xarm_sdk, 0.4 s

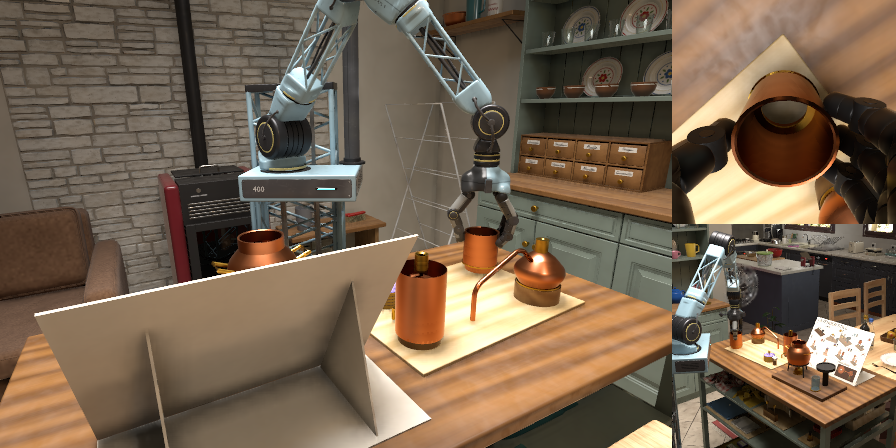R 317 562 104, 0 0 -100, 8 100 0, 78, tips 0 -51 176, 30 41 178, 0 50 178, -30 40 178. Camera 1348 331 436, -95 -13 -28, -12 99 -3
arm.set_servo_cartesian([317.2, 561.6, 104.1, 179.8, 0.1, 175.3])
arm.set_gripper_position(434)
arm.move_thumb(0.0, -50.6, 175.6)
arm.move_index(30.3, 40.8, 177.7)
arm.move_middle(0.0, 50.5, 178.3)
arm.move_ring(-30.3, 39.8, 177.7)

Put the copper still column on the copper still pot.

arm.set_servo_cartesian([316.6, 561.7, 141.4, 179.8, 0.1, 175.3])
arm.set_gripper_position(351)
arm.move_thumb(0.0, -35.2, 173.7)
arm.move_index(30.3, 33.2, 176.7)
arm.move_middle(0.0, 38.0, 177.3)
arm.move_ring(-30.3, 33.1, 176.7)
